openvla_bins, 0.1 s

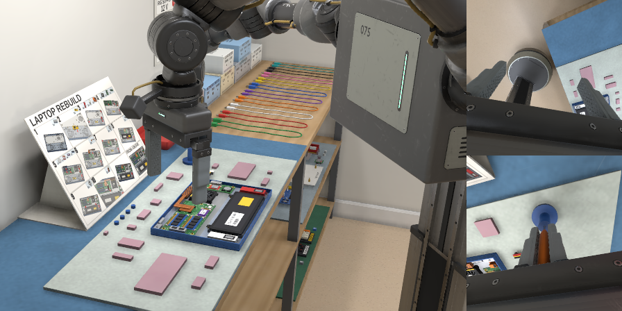R -128 -50 1951, -3 94 35, 29 -33 90, 14. L -85 37 964, -4 93 37, -62 -31 72, 110. Base. Camera 766, 4 -93 -37

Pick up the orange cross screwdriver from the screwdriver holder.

129 116 123 128 127 127 0 128 128 128 128 128 128 255 128 128 128
